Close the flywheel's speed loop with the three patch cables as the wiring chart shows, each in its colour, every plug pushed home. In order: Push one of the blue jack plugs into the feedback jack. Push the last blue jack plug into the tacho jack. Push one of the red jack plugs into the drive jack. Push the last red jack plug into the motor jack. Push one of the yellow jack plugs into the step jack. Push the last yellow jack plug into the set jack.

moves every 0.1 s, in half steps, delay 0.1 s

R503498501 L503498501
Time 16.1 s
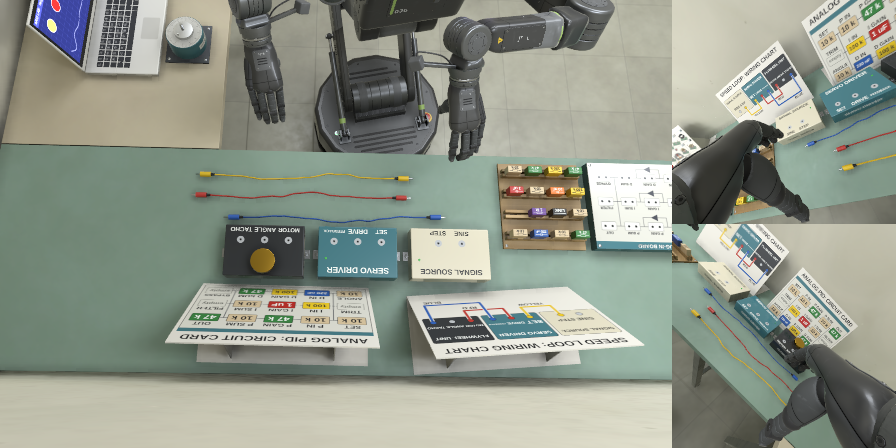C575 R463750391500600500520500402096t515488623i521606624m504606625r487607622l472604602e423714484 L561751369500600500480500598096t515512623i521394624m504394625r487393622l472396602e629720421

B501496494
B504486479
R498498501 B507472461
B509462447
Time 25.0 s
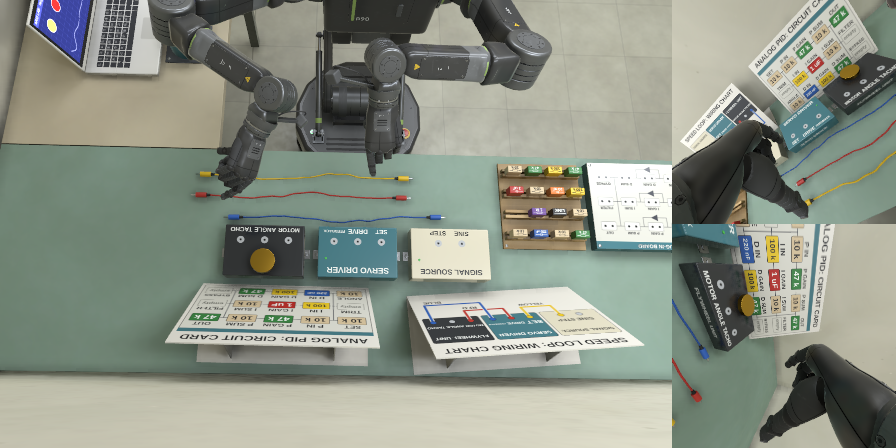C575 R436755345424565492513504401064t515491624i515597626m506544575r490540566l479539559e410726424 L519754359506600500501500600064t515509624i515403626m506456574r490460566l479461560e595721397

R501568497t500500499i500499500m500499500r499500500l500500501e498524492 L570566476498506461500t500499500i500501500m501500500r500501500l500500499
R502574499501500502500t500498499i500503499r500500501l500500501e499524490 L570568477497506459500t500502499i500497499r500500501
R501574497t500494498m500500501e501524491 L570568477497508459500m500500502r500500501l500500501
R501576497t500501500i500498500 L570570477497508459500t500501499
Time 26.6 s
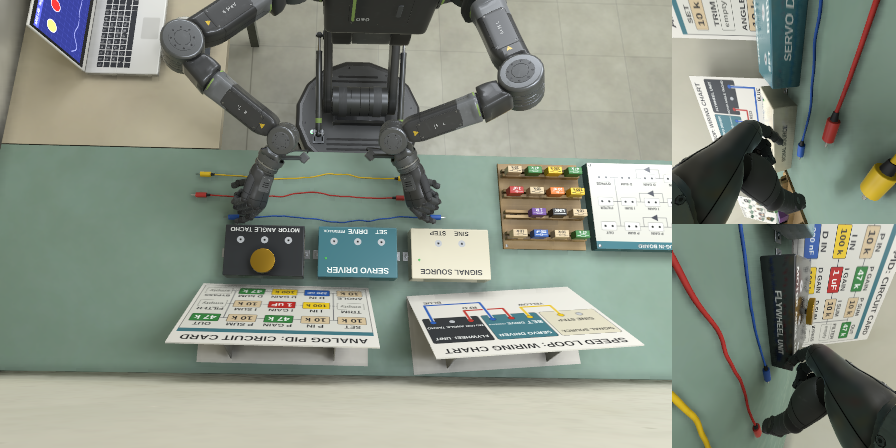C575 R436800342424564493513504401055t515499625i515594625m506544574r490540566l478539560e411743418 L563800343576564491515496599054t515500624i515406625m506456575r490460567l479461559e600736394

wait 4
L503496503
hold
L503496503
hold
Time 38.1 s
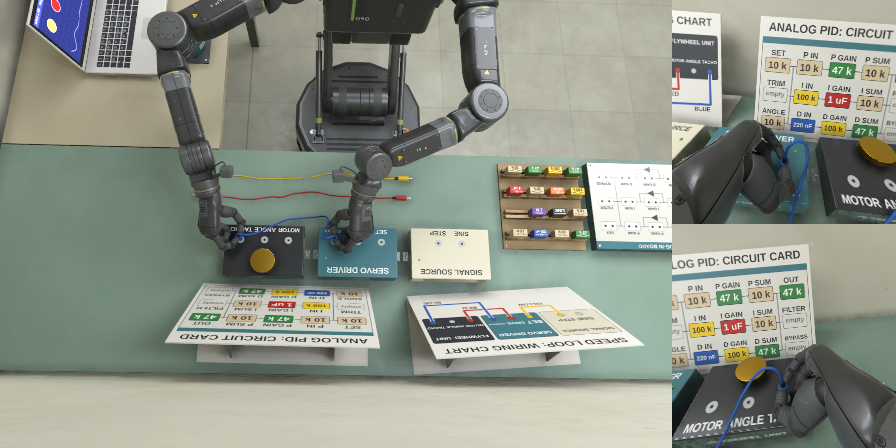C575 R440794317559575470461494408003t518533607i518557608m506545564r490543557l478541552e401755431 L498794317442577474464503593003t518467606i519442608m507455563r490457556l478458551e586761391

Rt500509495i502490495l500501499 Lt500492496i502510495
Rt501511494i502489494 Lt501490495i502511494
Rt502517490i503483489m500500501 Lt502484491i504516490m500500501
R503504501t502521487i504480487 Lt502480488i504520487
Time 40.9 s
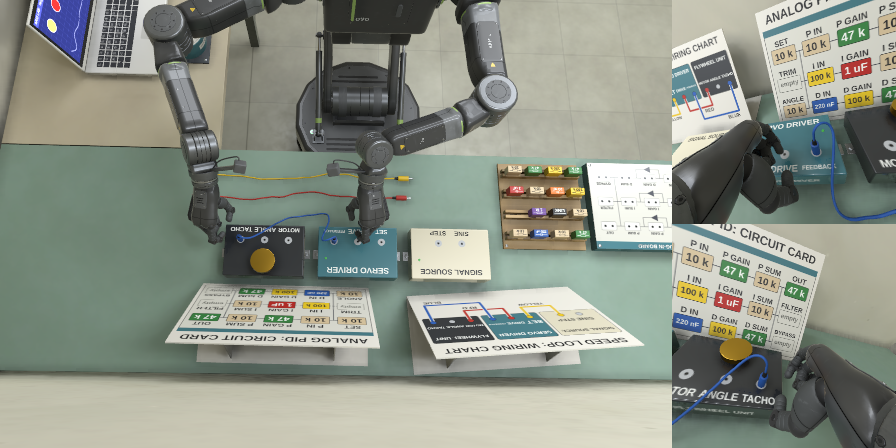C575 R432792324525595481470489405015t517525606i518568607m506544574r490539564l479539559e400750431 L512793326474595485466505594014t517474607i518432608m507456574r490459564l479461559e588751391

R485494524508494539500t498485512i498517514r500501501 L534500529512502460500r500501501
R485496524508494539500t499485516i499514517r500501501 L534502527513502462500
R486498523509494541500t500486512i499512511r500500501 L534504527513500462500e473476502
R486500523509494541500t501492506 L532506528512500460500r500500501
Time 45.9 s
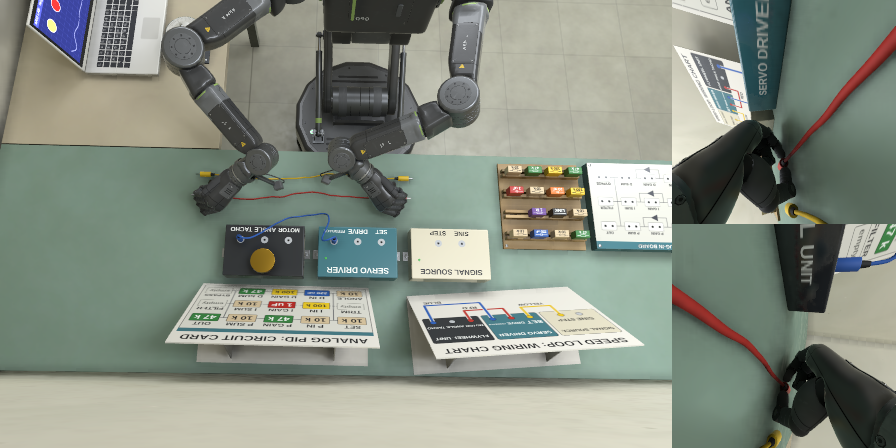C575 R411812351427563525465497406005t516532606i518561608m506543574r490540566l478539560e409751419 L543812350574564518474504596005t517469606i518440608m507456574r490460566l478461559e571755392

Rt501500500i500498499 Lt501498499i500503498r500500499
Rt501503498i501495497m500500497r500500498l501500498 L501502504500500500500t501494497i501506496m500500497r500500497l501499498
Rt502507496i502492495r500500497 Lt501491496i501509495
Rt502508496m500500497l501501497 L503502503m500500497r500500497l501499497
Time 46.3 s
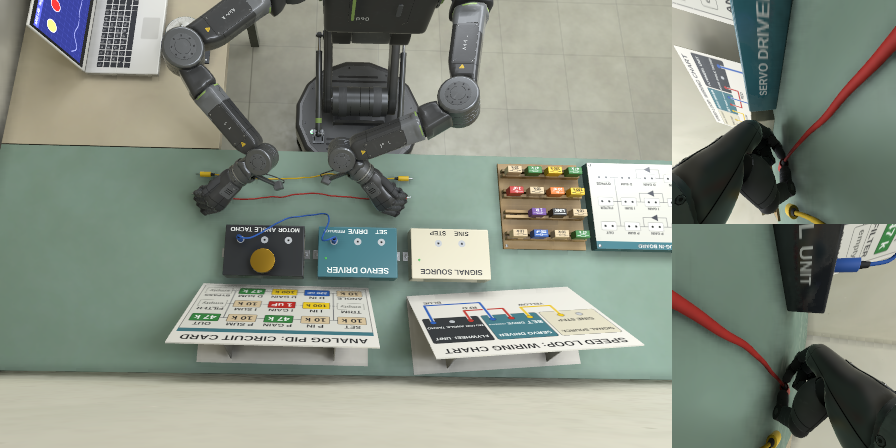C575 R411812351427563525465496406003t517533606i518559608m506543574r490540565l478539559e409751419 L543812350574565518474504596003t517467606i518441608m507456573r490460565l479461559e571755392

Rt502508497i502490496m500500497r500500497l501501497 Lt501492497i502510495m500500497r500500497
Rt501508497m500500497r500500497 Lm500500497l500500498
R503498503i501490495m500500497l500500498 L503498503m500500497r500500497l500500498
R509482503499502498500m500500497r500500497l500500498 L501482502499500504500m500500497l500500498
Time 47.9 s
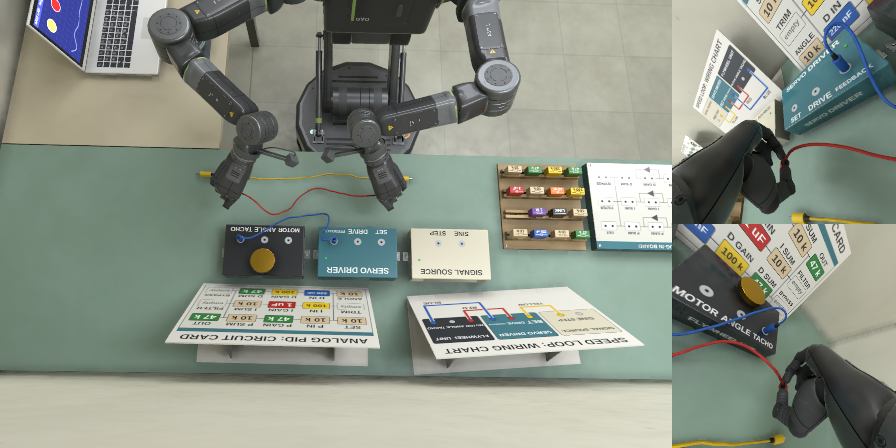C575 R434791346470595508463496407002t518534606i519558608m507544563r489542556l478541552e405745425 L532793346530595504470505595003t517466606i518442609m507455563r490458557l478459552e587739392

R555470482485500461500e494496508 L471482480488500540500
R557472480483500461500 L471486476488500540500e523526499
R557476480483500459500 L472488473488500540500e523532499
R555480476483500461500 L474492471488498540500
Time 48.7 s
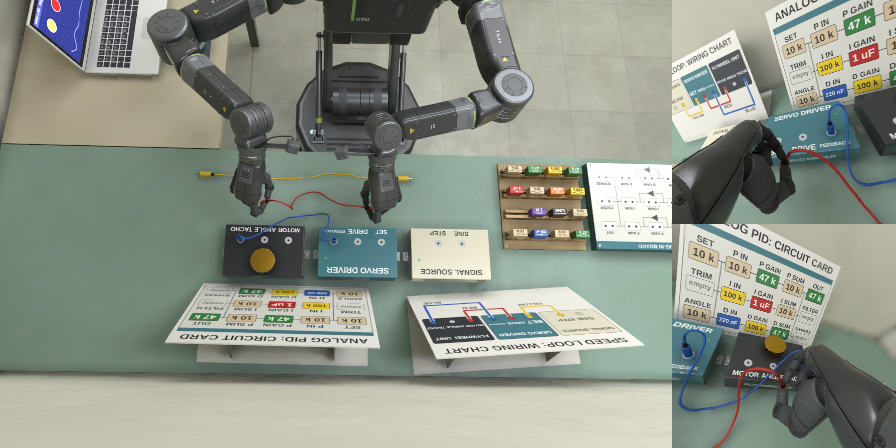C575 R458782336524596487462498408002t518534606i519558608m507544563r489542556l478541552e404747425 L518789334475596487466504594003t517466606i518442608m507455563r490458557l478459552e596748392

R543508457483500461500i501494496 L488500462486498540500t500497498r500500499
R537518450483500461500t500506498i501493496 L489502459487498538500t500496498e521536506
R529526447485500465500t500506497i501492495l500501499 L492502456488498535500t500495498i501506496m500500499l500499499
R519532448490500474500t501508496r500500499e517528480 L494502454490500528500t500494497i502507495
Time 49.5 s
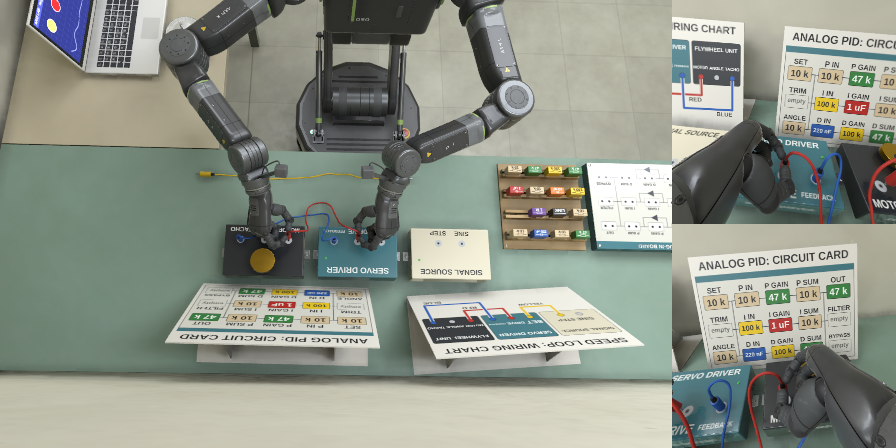C575 R470789317559576474461498408002t517534606i519558608m507545563r490543556l478542551e409756420 L513789317440576475464502593003t517466606i519442608m507455563r490457556l478458551e601760393

Rt500505498i501494497 Lt500497498
Rt500504498i501495497 Lm500500501
Rm500499501 Ll501501501
Rr500500501l501499501 Li501505497
R501496502 L503500501501500502500
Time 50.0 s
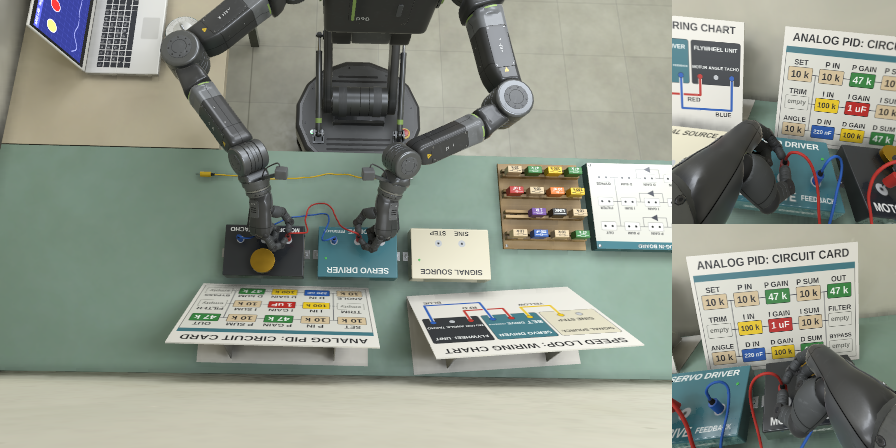C575 R470790317559576474461498408002t517534607i518558608m507545563r490543556l478542551e409757420 L513789317440576475464502593003t517466606i518442608m507455563r490457556l478458551e601760393

R497498503498500501500 L503502501505500503500
R497500503 L504508501506500504500
R499506503 L503508501
R501508502 L503512503
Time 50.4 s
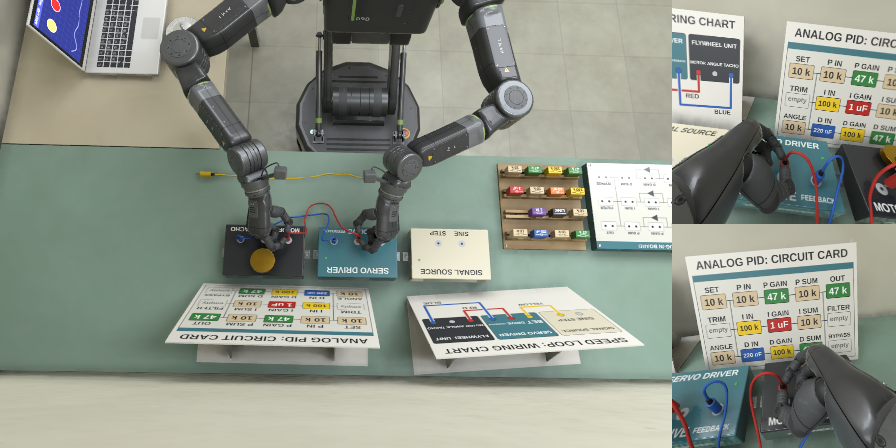C575 R470790317559576473461497408002t517534607i518558608m507544563r490543557l478541552e409757420 L513790317438575477464499593003t517466606i518442608m507455563r490457556l478459551e601760393

R501510502 L503510501
R501508504 L503510503
R501508504 L501506502
R503510503t501506498i501494498 L503506501
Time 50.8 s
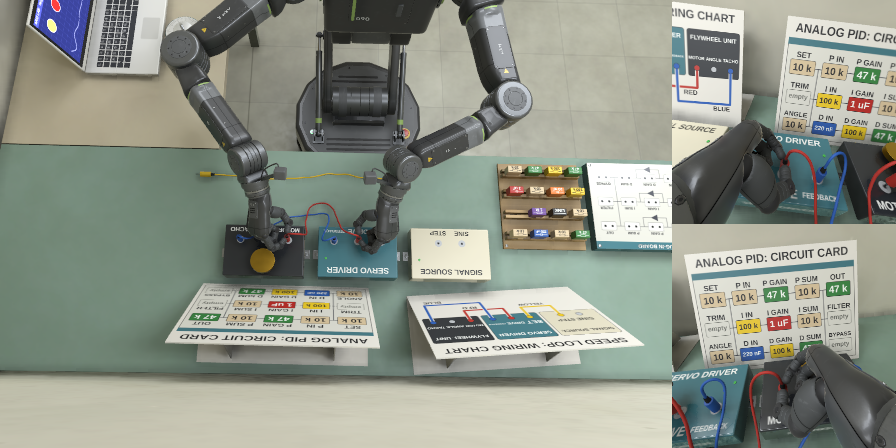C575 R470792317559576473461497408002t517534606i518558608m507544563r490543557l478541552e409758420 L513793317438575477464499593003t517466606i518442608m507455563r490457556l478459551e601762394

R503512501t501507497i501493497r500500499 L501508502
R503498501500500500500t501508496i502492496 L503498501t499496498i501506497
Rl500501499
Rm500501499r500501499 Lm500500499
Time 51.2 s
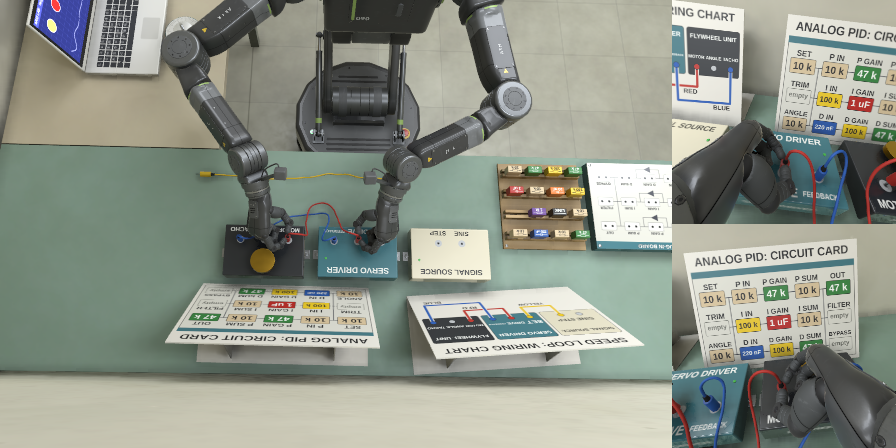C575 R470792317559576473461497408002t518534606i519557608m507544563r490543556l478541551e409758420 L513793317438575477464499593003t517466606i518442608m507455563r490457556l478459551e601762394

Lt500496498l500499499
hold
hold
R501496502502500499500t500505498i500495498 Lt500497499i501505498
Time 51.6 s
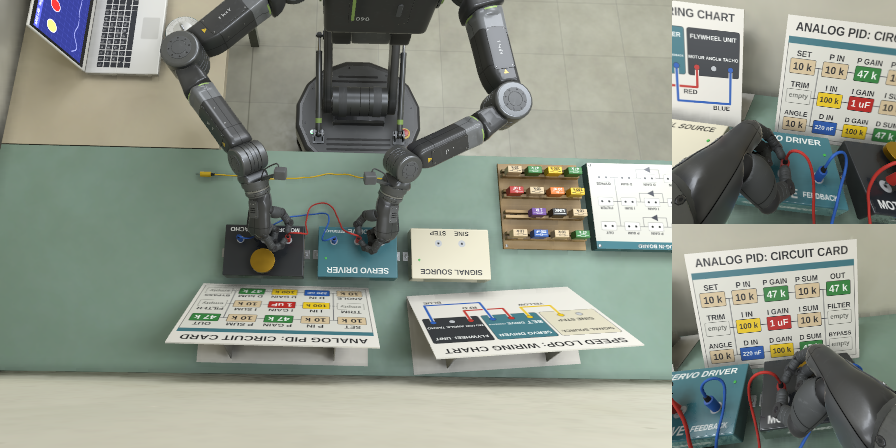C575 R470792317559576473461497408002t518534606i520557608m507545562r490543556l478542551e409758421 L513793317438575477464499593003t517466606i518442608m507455563r490457556l478458551e601762394

R500494500504500499500 L503498501498500501500m500500501l500501501
R501492502506500498500m500499501r500500501 L503498501496500501500
R501492504l501500501 L503500503t500497498r500501500
R500498506 L501502504
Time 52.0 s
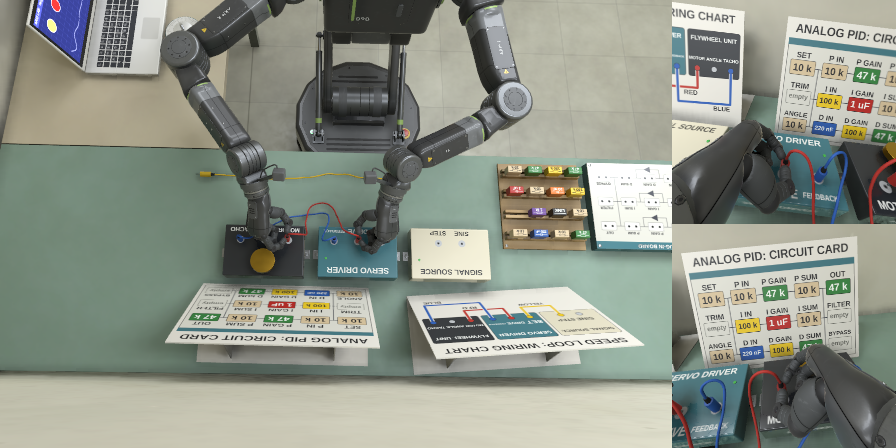C575 R469791317560576475461500408002t518534606i519557608m507545563r490543556l478542551e409758420 L513793317438575476464500593003t517466606i518443608m507455563r490457556l478459551e601762394

R500504506 L501502502
R501508504 L501504502t500496498i501505497
R503508501 Lt500495497i501506496
R503506501 L503506501t499494497i501507496r500499500
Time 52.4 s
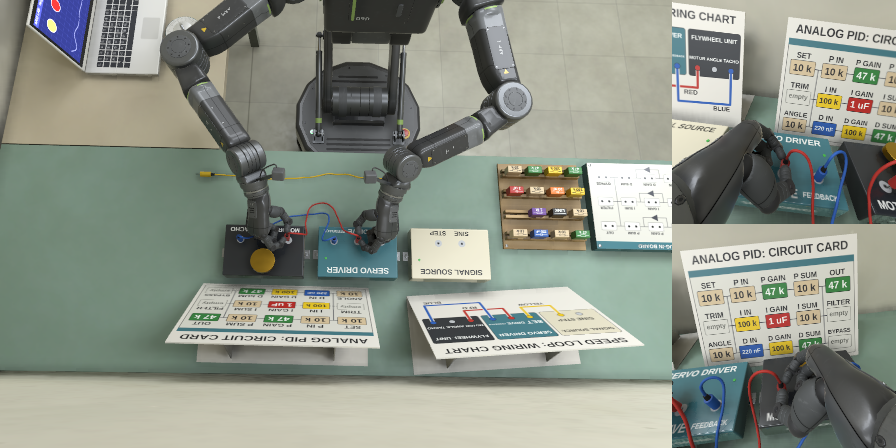C575 R469792318560576475461500408002t518534606i519557608m507544563r490543557l478542551e409758421 L513793317438575476464501593003t517466606i519443608m507455563r490458556l478459551e601763394

R501508502t500506497i500494497 Lt500493497i502508496m500500499l501499499
Rt500507497i501493497r500500499 Lt500492496i502509495
R501506502t500508496i501492496
Rt501509496
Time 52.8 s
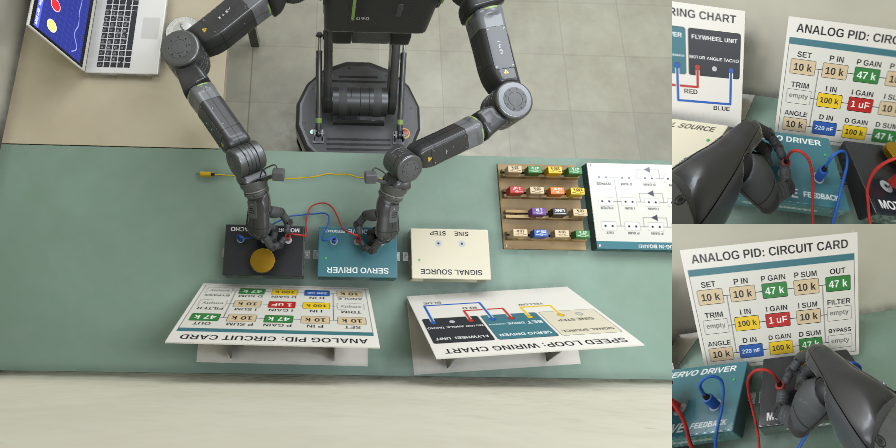C575 R469793318560576475461500408002t518534606i518557608m507544563r490543556l478542551e409758421 L513793317438574476464501593002t517466606i519443608m507455563r490457556l478458551e601763394

Rt501510495i502491495m500501499l500500499
Rt501511495
Rt501512494i502490494 Lt500491495i501510494
Rt502518490i503484490m500500501l500499501 Lt502484491i503515490m500500501l500501501
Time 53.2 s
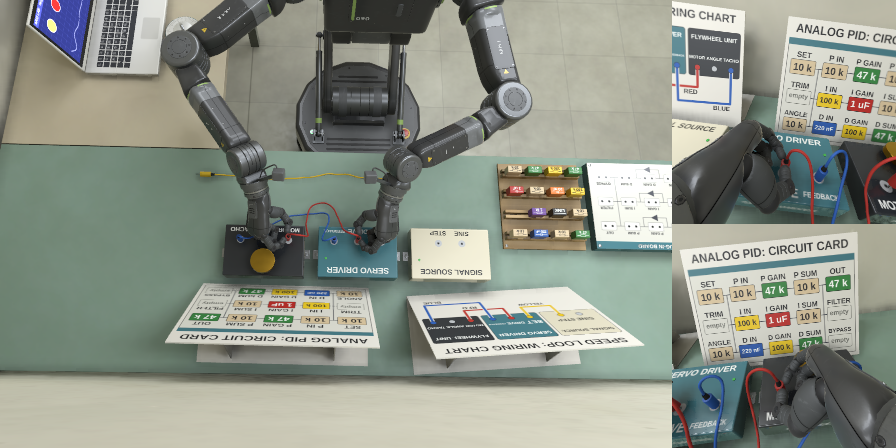C575 R469793318560576475461500408002t518534607i519557608m507545562r490543556l478542551e409758421 L513793317438574476464501593002t517466606i519443608m507455563r490457556l478458551e601763394

Rt502521487i504481487 Lt502481488i504518487
R501506502 L501506502
R501510502t502522486 L501510502t502479488i504520487
R501514502m500500499l500501499 L503514501m500500499l500499499
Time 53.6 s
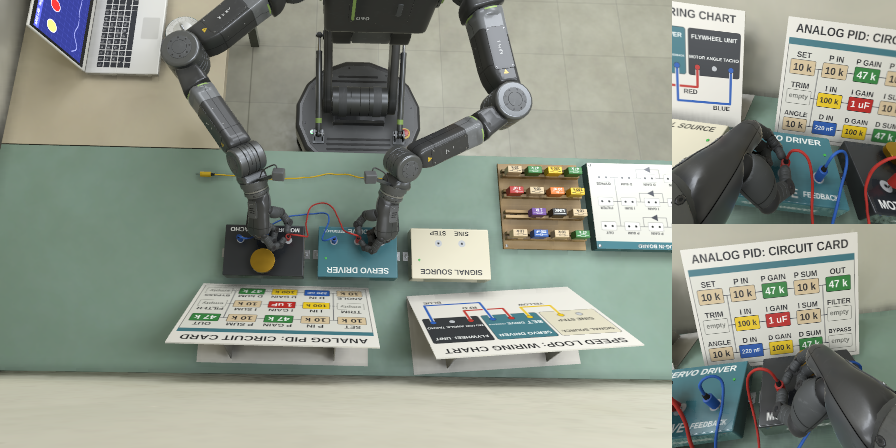C575 R469793318560576474461500408002t518534607i518557608m507545563r490543556l478541551e409758421 L513793317438574476464501593002t517466606i519443608m507455563r490457556l478459551e601763394

R501518502 L503516501
R501522502 L503516501
R501524502 L503518501
R500500500500500500500 L500500500500500500500
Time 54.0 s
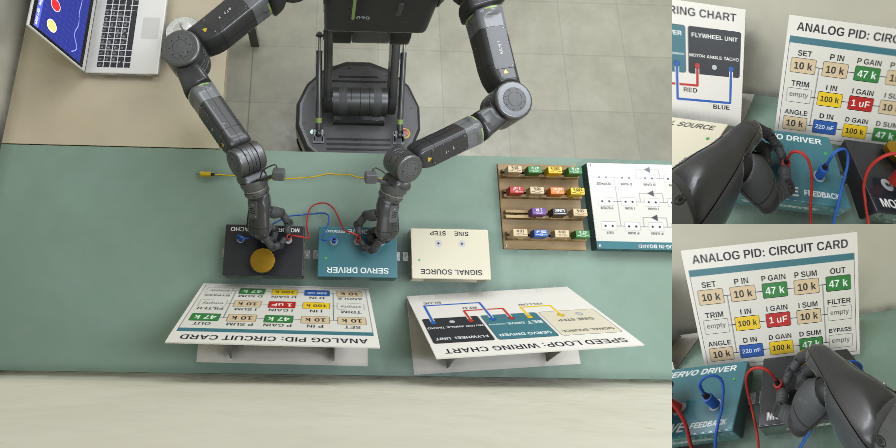C575 R469793318560576474461499408001t518535607i518557608m507545563r490543556l478542551e409759421 L513794317438574475464501593002t517466607i519443608m507455563r490457556l478458551e601764394

Rt502516490i503486491l501500500 L500498500
R503478501498500501500
Ri503485491 L501498502500500500500
Rt502517489i503484490
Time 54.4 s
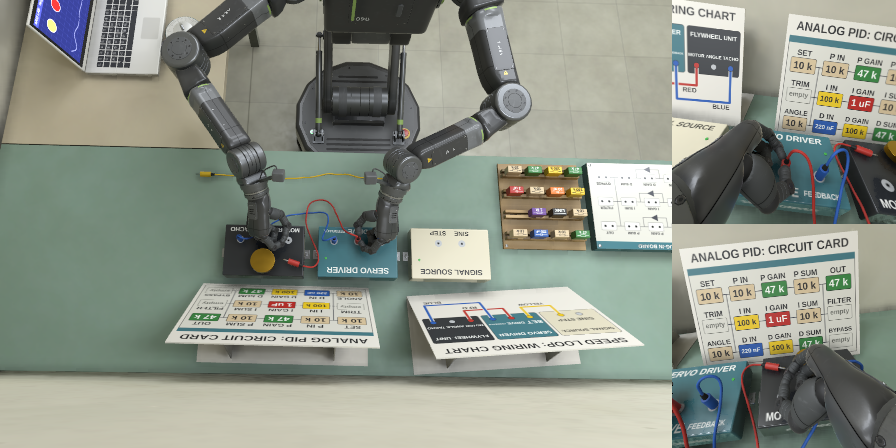C575 R469794318560576474461499408000t518541605i520551606m507545562r490543556l478542551e409759421 L513794317438574476464501593002t517466607i519443609m507455562r490457556l478458551e601764394

Ri503484489 L501498502
Rt502518488i503483488
hold
Rt502519487i503483487 Lt503481488i504518487r500500499
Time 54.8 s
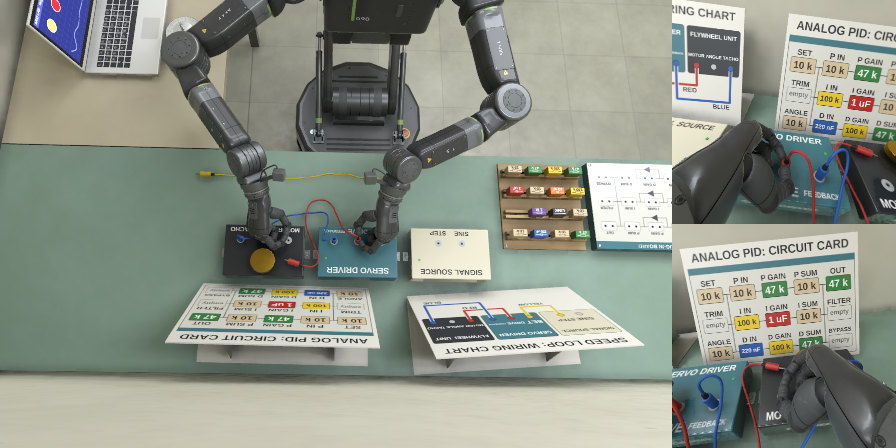C575 R469794318560576474461499408000t518541606i520550607m507545562r490543556l478542551e409759421 L513794317438574476464500593002t517466607i519443609m507455562r490457556l478458551e601764394

Ri504483487 Lt503482489i503517488
R501498502502500499500 L503498501t502487492i502513491m500500499
L503504503t502490494i502510494
L503512503
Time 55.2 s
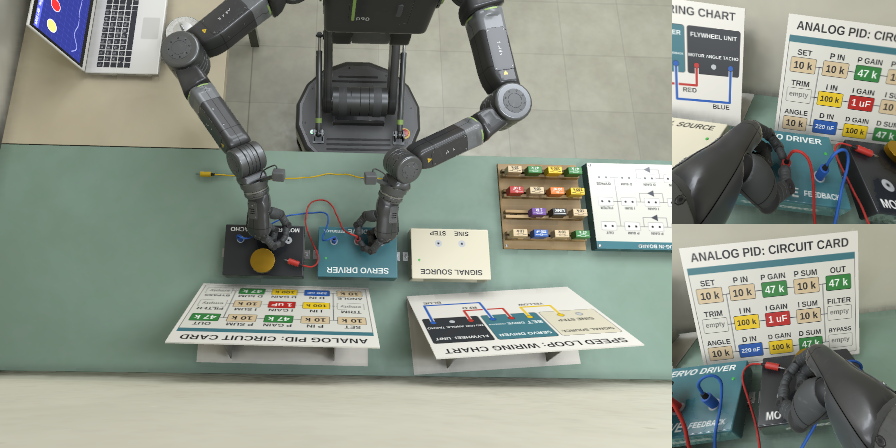C575 R469794318560576475461500408000t518541606i519550607m507545562r490543556l478542551e409759421 L513795317438574476464500593002t517466607i520443609m507455562r490457556l478458550e601764394

L503522503t502488494i500512493m500500501
R503498501 L503530503t502486492i503514491
L503532501t501484491i503515490
L501526502t501482490i504517489
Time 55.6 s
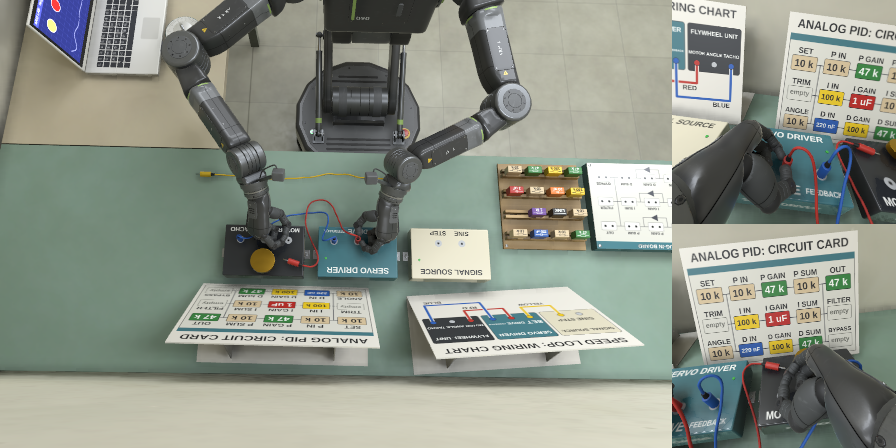C575 R469793318560576475461500408000t518541606i519550607m507545562r490543556l478542551e409759421 L513796317437574475464501593002t519466606i518443608m507455563r490457556l478458550e602765395

L501522502t501480488i504518488
Li504519488
L499516503t501479487
hold
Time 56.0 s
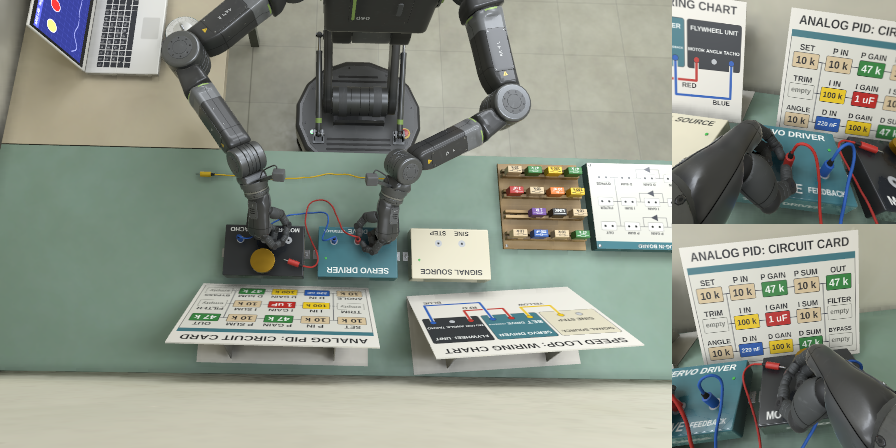C575 R469794318560576475461500408000t518541606i519550607m507545562r490543556l478542551e409759421 L514798317437574475464501593002t519466606i519443607m507455563r490457556l478458550e602767395

hold
hold
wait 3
L501506502t501485492i503514492
L501500502t500496498i501504498
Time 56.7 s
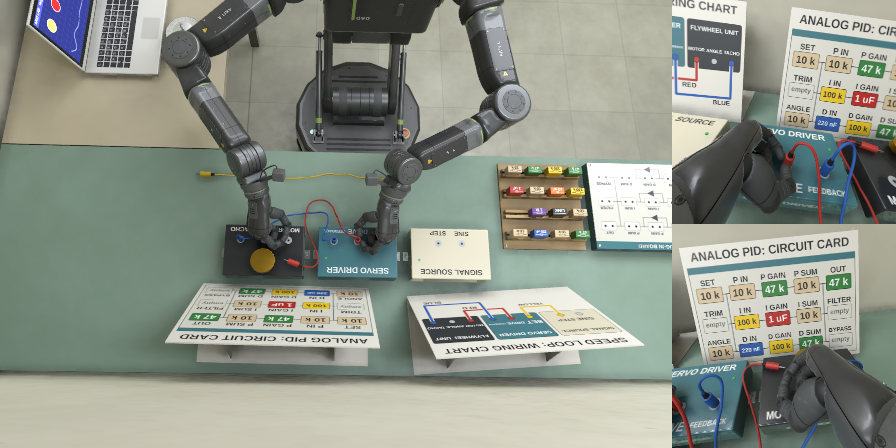C575 R469793318560576475461500408000t518541606i519550607m507545562r490543556l478542551e409759421 L514798317437574475464501593001t519466606i519444607m507455563r490457556l478458550e602767395

L500496500t500501500i500499500
L498490501501500497500t500502500i500498500
L496478499501500497500t500503500i500497500
L494466500501500497500t500503500i499497500
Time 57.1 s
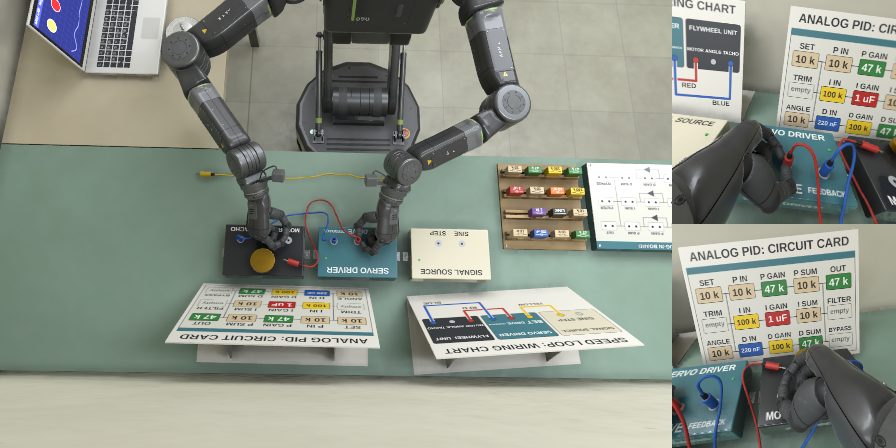C575 R469794318560576475461500408000t518541606i519550607m507545562r490543556l478542551e409759421 L513797317438575476464500593003t519467606i519442607m507455563r490457556l478458550e602766395

L496468499503500495500t500506501i499494500m500501502r500501502l500501501
L498474501t499504500m500501506r500502504l500501503
Lt499501500m500502507r500504505l501502506
Lm500501507r500502506l501501503
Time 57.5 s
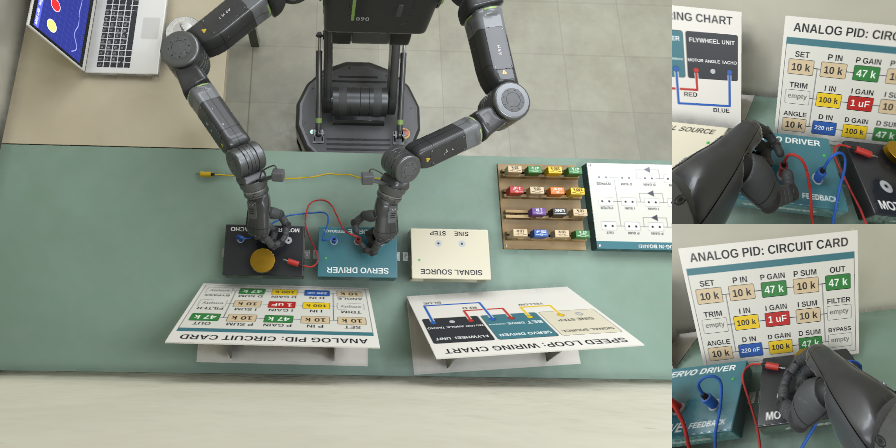C575 R469793318560576475461500408000t518541606i519550607m507545562r490543556l478542551e409759421 L512792316440577477464500593011t518473607i518437607m507456566r490458558l478459552e600763393

Lm499500506l501501505
Ll501501504
Lr500500502
L503496501t500495500i501504501m500500501r500500503
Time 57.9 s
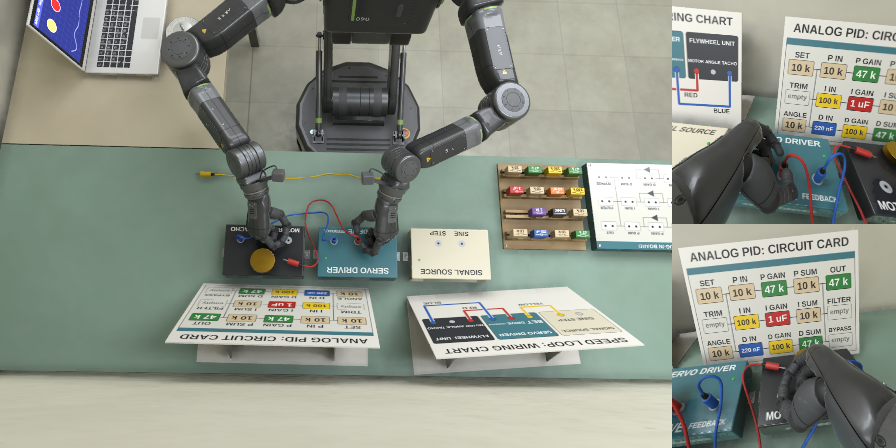C575 R469794318560576475461500408000t518541606i519550607m507545562r490543556l478542551e409759421 L513792316440577477464500593010t518471606i518436607m506457573r490460563l479461558e600762393

L502496499l500500501
L504496499i500505500
Lt499497500i500506500
Li500506500
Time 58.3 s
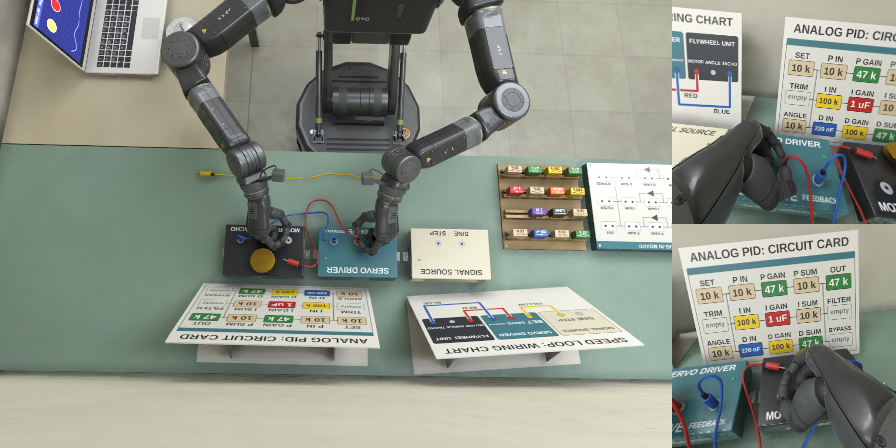C575 R469794318560576475461500408000t518541606i519550607m507545562r490543556l478542551e409759421 L513792316440577477464500593003t518467607i518440608m506457574r490460566l479461560e600762393

Lt500498500i501505500
L501502502t500502499i501506499
L503508501t500500499i500502498
L503514501t501493496i501507495m500500498r500500498l500500498
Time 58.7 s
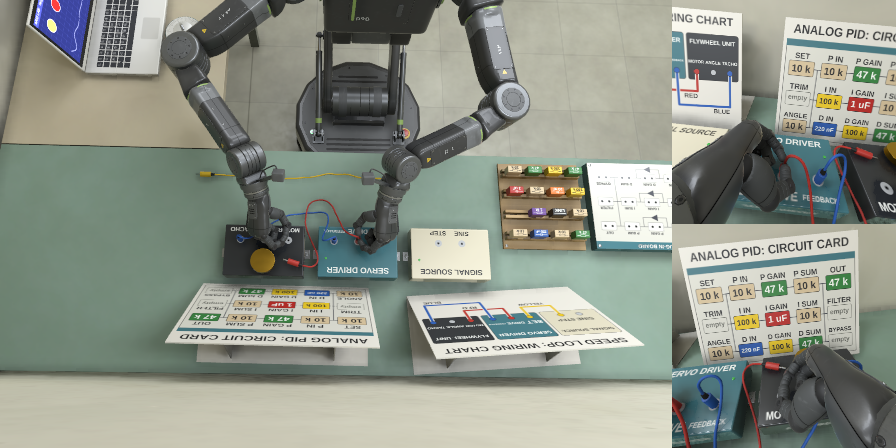C575 R469794318560576475461500408000t518541606i519550607m507545562r490543556l478542551e409759421 L513792316440577477464500593000t518466606i519447608m506457574r490460566l479461560e600762393

L503516503t502484492i503512491m500500497r500500497
L503522503t502481489i504517488m500500497l501500497
L503528503m500500497r500500497
L503532501t501480488i504518488m500500497r500500497l501499497
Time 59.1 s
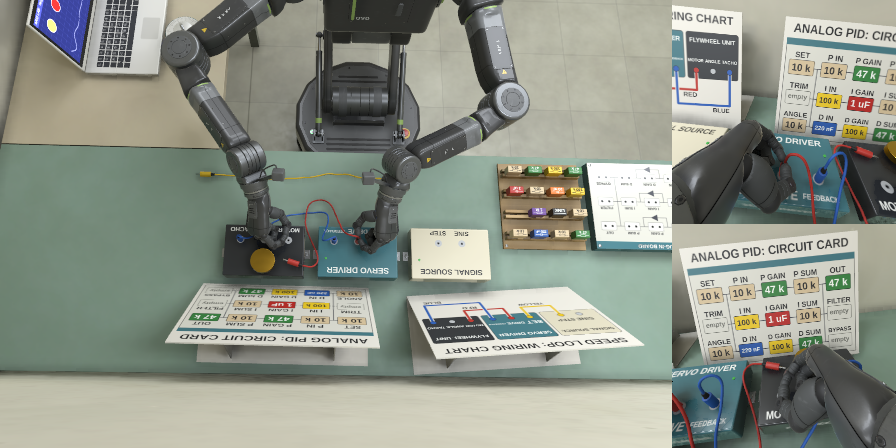C575 R469793318560576475461500408000t518541606i519550607m507545562r490543556l478542551e409759421 L513793316440576476465501593000t519465606i519446607m506457571r490460563l479461557e600763394

Lm500500497
Lm500500497r500500497l500500498
Lm500500497l500500498
Lm500500497r500499497l500500498
R502496499501500502500i504483487 Lr500500498
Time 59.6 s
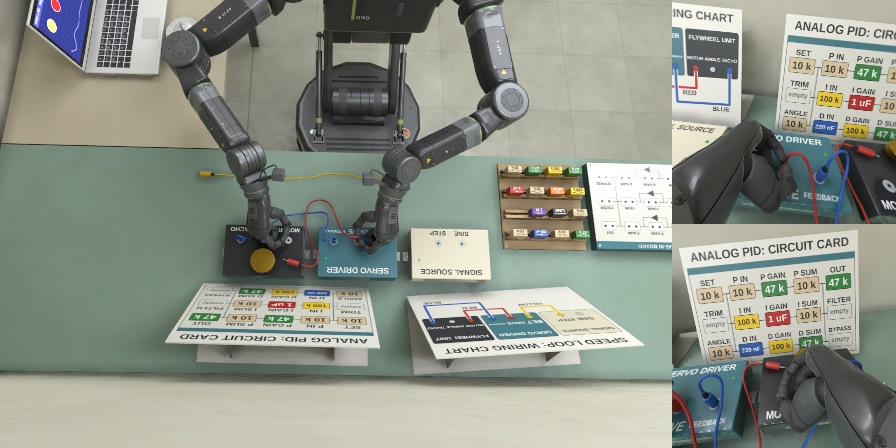C575 R469794318560576475461500408000t518541606i519550607m507545562r490543556l478542551e409759420 L513794316439576476465501593000t520465606i519447606m506456566r490460559l479460554e600764394

R504494499502500508500t501512492i502490492m500500502r500499502l500499501 L503516501t499486493i502511493m500500501r500500501l500500501
R508490498505500517500t500498499i500505499m500498507r500499504l501498505 L503510501t498498498i500497499m500500502l501502503
R511486496509500527500t499488499i498516501m500499510r500496507l500499506 L501504502t497506501i498487501m500500509r500500505l500501505
R514482498510500532500t499485501i498516501m500500507r500498508l501498507 L503500501t497509501i498485502m500501507
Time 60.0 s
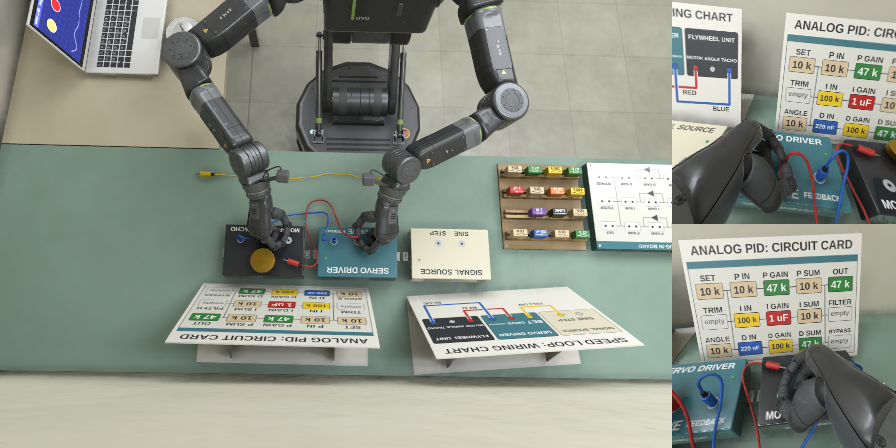C575 R470793318555581477461500408000t518541605i520553606m507544567r490542559l478540553e410758419 L513794316440576477465500594000t520465605i520445606m506456567r491460560l479461555e600764394

R514482498514498537500i498512501m500500506 L504496501t496509501i497485502m500500506r500501503l500500503
R515482500515498539500 L503494503t496510502i499495501r500500502
R515482500515500539500l500500501 L506488506r500500502l500500502
R515484500515500539500r500500501 L511480509t500501501i500502500
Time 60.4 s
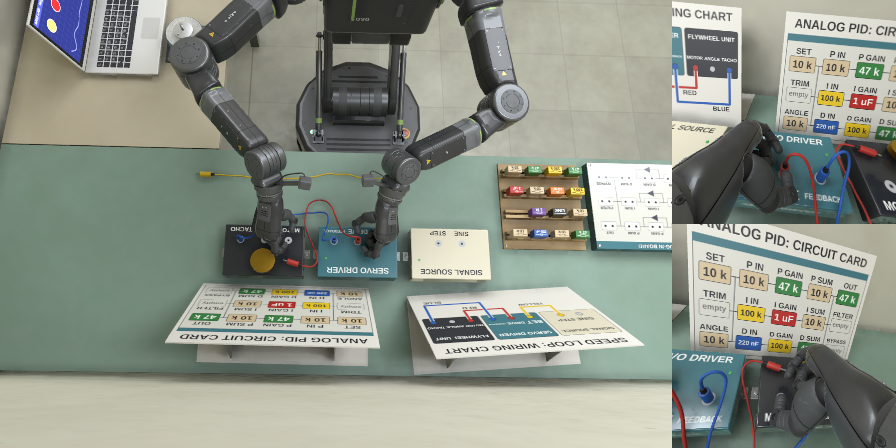C575 R471791317534593485462499407013t517527606i517567607m507543574r490540565l479539559e416753413 L513794316440577477464500593017t516475606i517430608m506457574r491461564l479461558e600764394

R512486498515500541500e554462460 L520472508t501498500r499500502
R514484498515498541500e559462460 L522466510t501497500
R514486498515498539500e560464464 L526458510
R516486497515498539500 L528454514r500499500
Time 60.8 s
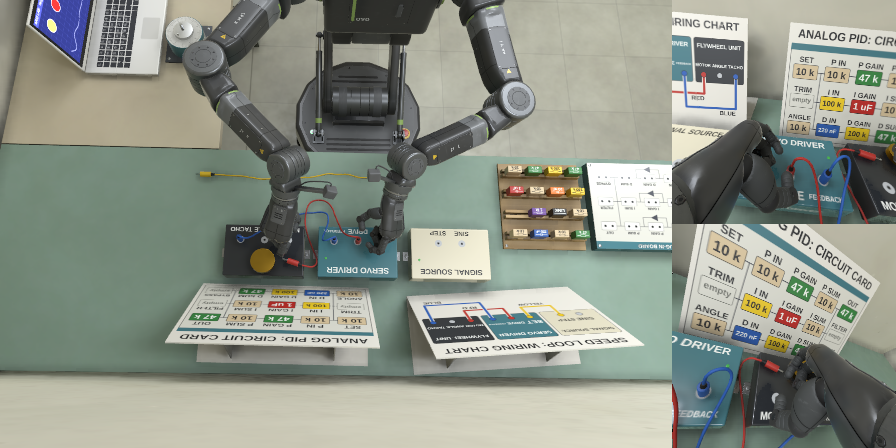C575 R472789317508600495463498407014t517526606i517567607m507543575r490540566l479539559e426746405 L516789317440577477464500593015t517475607i517432608m506457574r490460566l478461560e603762394

R514488498513500540500 L533450517
R514488498513500542500 L538450519e534472508
R514488498515500539500 L540452521
R514488498515498539500 L543456524
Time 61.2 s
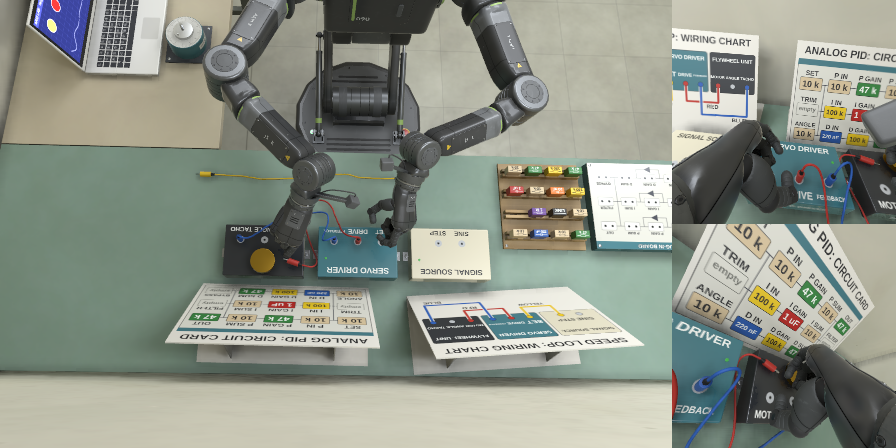C575 R474787316482598504464497407014t517526606i517567607m507543575r490540566l479539559e437740399 L522780320440577477464500593014t517474607i517432608m506457574r490460566l478461560e609758395

R514490498515498539500 L546464527
R514490498513498540500 L549466528
R514490498513500540500 L552472530
R512492498513500540500 L552476530
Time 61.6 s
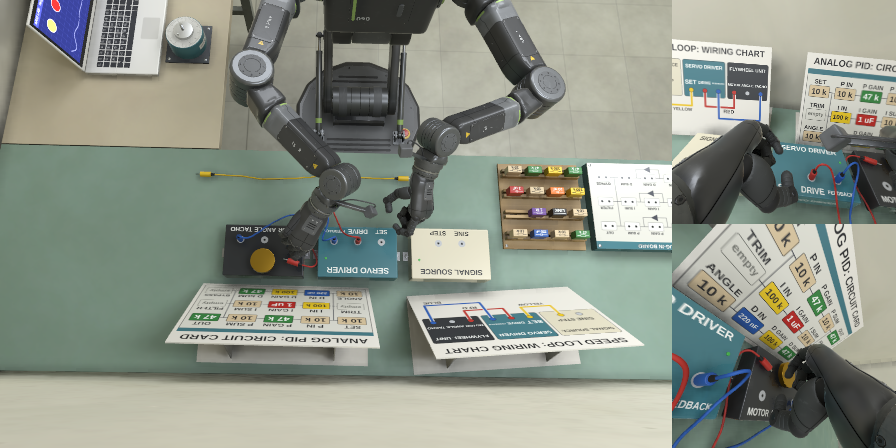C575 R475785316460591512466497406014t517526606i517567607m507543575r490540566l479539559e452738395 L530774324440577477464500593014t517474607i517432608m506457574r490460566l478461560e617754399

R510492499515500539500 L554482531
R510492499514498537500 L554484531e549490528
R511490501512498532500 L554488531
R509490501508500525500 L552488532
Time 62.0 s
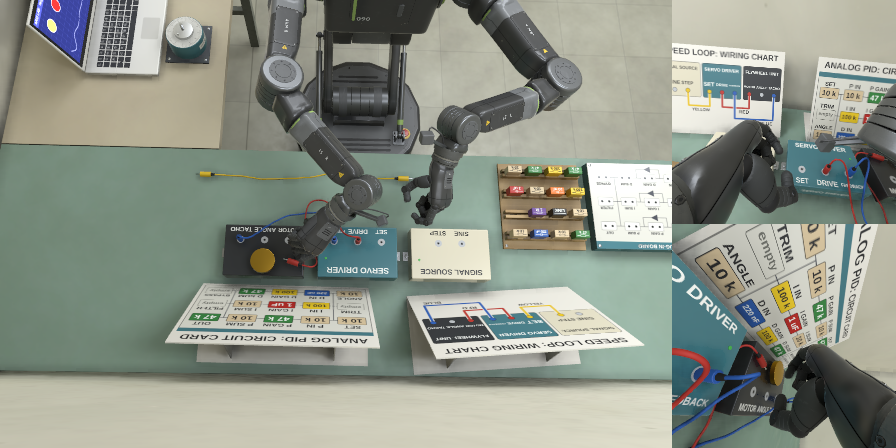C575 R477783315436574520467497406014t517526606i517567607m507543575r490540566l479539559e466739392 L542770331440577477464500593014t517474607i517432608m506457574r490460566l478461560e627753404

R504492501504500513500 L552490532
R501494502 L550492530
L545494528
L537496524
